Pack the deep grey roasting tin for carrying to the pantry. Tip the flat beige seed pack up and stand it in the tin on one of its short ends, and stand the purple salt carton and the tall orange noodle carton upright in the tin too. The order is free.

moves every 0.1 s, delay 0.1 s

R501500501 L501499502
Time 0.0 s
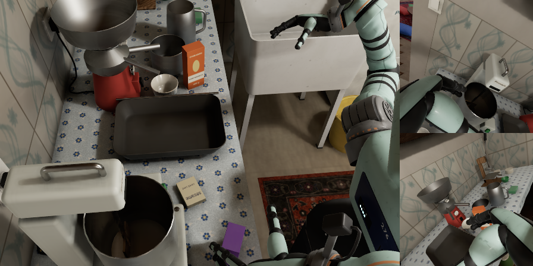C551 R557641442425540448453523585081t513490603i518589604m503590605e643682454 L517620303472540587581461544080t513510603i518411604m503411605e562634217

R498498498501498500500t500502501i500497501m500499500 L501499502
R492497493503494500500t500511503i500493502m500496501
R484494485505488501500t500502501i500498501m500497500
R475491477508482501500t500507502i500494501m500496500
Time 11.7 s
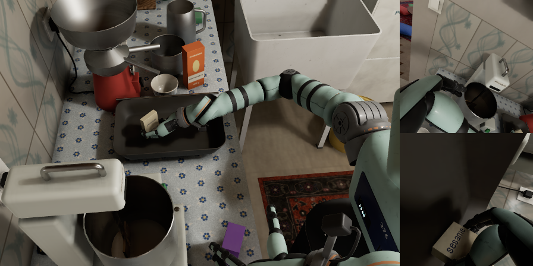C551 R461726437434551554437500423058t513505605i518576607m504575605e575694456 L517620303472540587581461544080t513510603i518411604m503411605e562634217

R502498501t500493500i500506499m500507500
R505492498t500487499i500508498m500511499
R509484495t500490499i500508498m500509500
R515473491i500506499
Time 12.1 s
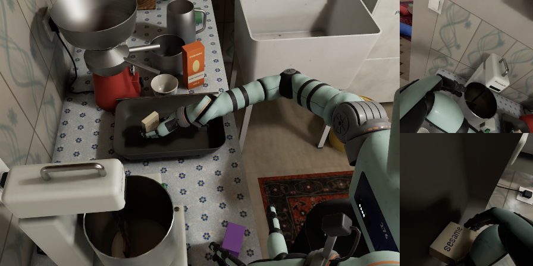C551 R462725437434551554437500423072t513498605i518582606m503582605e575693456 L516620303472540587581461544080t513510603i518411604m503411605e562634217

R520465486500499500500i500504499m500501500
R524464479500493499500i500501500
R526467474500487498500i500499500e503468511
R528474471501482496500
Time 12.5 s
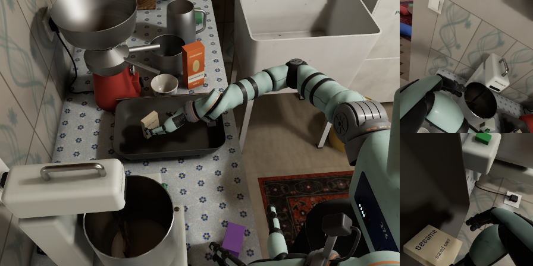C551 R469711430431552551440501420081t513493604i518588605m503586605e579684461 L517620303472540587581461544080t513510603i518411604m503411605e562634217

R528479469501478496500i500499500
R528481468501476496500
R528483469501476495500
R527485470501476495500
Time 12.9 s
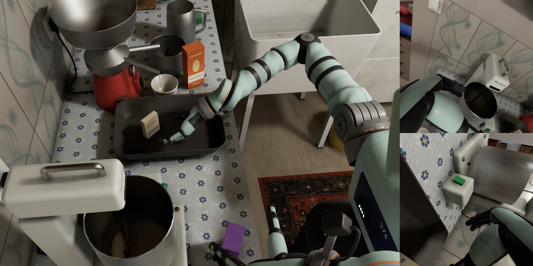C551 R480701414422555530468505405081t513492604i518586605m503586605e582662465 L516620303472540587581461544080t513510603i518411604m503411605e562634217

R527485472501477496500
R527486473501477496500
R527489470500475495500e493520503
R527491469499474495500e490536506
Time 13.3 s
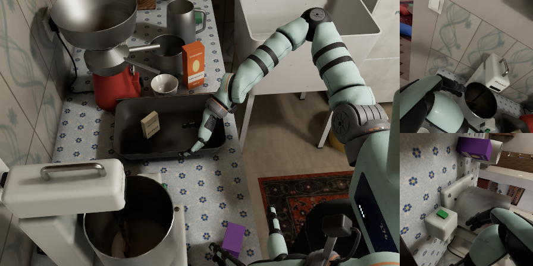C551 R491695399420560504502509400081t513492604i518586605m503586605e582642462 L517620303472540587581461544080t513510603i518411604m503411605e562634217

R526493471499475496500
R525495469500475496500
R524496468500475496500
R523498467500476496500
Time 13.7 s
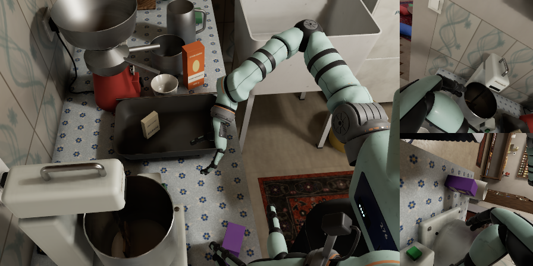C551 R502693383429565475540508409081t513492604i518586605m503586605e578655464 L517620303472540587581461544080t513510603i518411604m503411605e562634217

R523500467501476496500
R523501468501475496500
R523502468501476496500
R523503467501476496500e458520473
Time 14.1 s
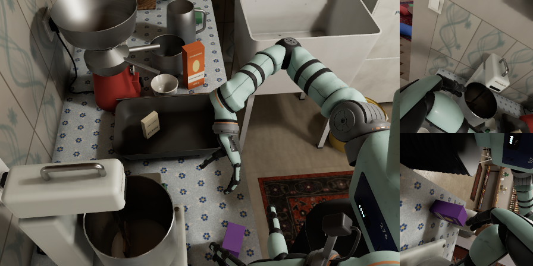C551 R512693367447570452571506430081t513492604i518586605m503586605e565667459 L517620303472540587581461544080t513510603i518411604m503411605e562634217

R522504468501477495500e459517470
R520504472500480496500e464515470
R517503477500483497500
R512502484500488498500
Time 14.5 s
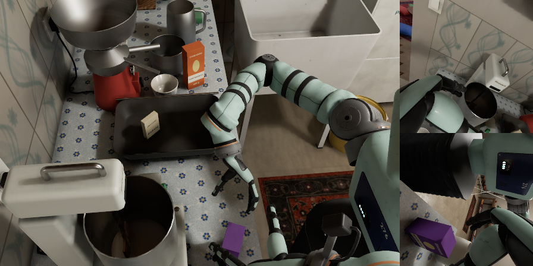C551 R521695353467573440589503455081t513492604i518586605m503586605e551674449 L516620303472540587581461544080t513510603i518411604m503411605e562634217

R508501491500493499500
R505500497500497499500
hold
hold
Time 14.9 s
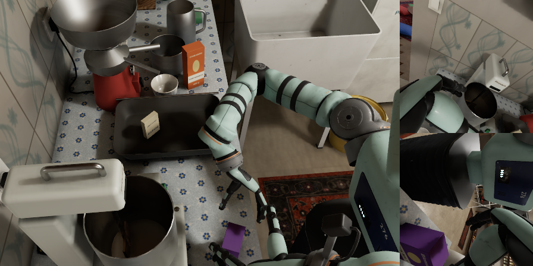C551 R526696346479574436595500470081t513492604i518586605m503586605e545676444 L516620303472540587581461544080t513510603i518411604m503411605e562634217

hold
hold
R499506497
R498513493
R497520488
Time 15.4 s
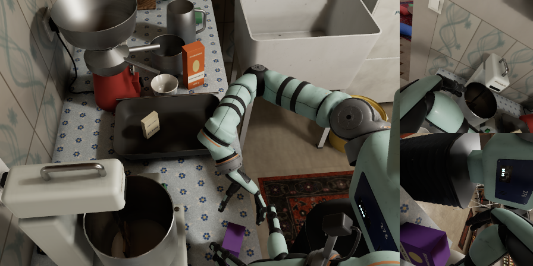C551 R525698345480574436595500470081t513492604i518586605m503586605e545677443 L517620303472540587581461544080t513510603i518411604m503411605e562634217

R496526484
R497525485
R498520489500501500500
R499513493
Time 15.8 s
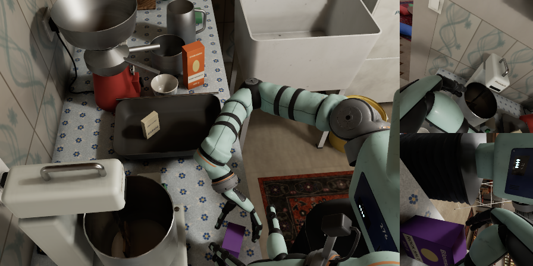C551 R523709338480574436595500470081t513492604i518586605m503586605e542685437 L516620303472540587581461544080t513510603i518411604m503411605e562634217

R500508496
hold
hold
R501499501
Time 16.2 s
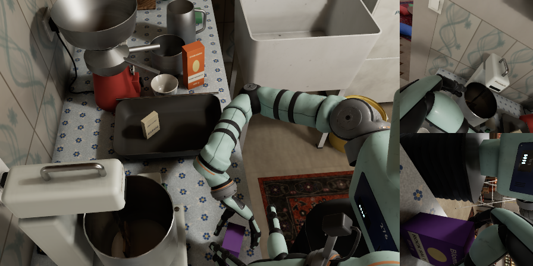C551 R523712336480574436595500469081t513492604i518586605m503586605e542688435 L517620303472540587581461544080t513510603i518411604m503411605e562634217

hold
Rt499505501i500495501m500497500
Rt499507501i500493501m500495500
Ri500494500m500495500
Rt500505500i500496500m500495500
Ri500496500m500495500
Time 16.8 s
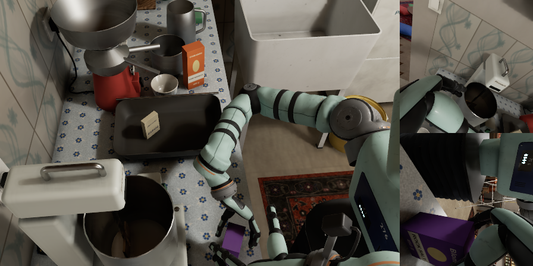C551 R523712336479574436595500469072t512497605i518581606m504583605e542688435 L517620303472540587581461544080t513510603i518411604m503411605e562634217

Rt500503500i500496500m500495500
Rt500504500i500496500m500495500
Rt500504500i500496500m500495500
Rt500504500i500496500m500495500
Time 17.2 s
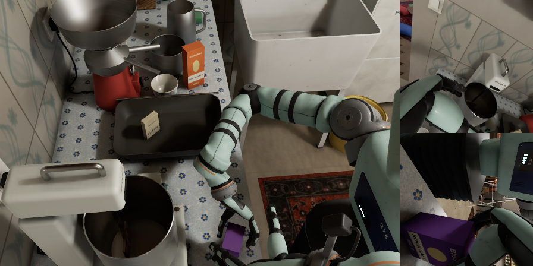C551 R523712336479574436595500469061t513502605i518575606m504576605e542688435 L517620303472540587581461544080t513510603i518411604m503411605e562634217

Rt500504500i500496500m500495500
Rt500504500i500496500m500495500
Rt500504500i500496500m500495500
Rt500504500i500495500m500495500
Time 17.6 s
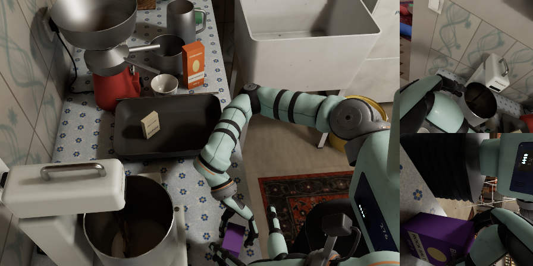C551 R523712336479574436595500469051t513507605i518570606m504570605e542688435 L517620303472540587581461544080t513510603i518411604m503411605e562634217

Rt500504500i500495500m500495500
Rt500499500i500495500m500495500
Ri500494500m500495500
Rt500501500i500499500m500499500
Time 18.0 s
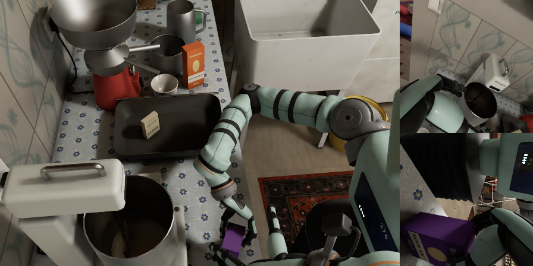C551 R523712336479574436595500469043t513509605i518565606m504565605e542688435 L516620303472540587581461544080t513510603i518411604m503411605e562634217

Rt501518498i500491498m500496499
Rt503534492i499482495m500492497
Rt504542485i499474491m500486495
R501498501
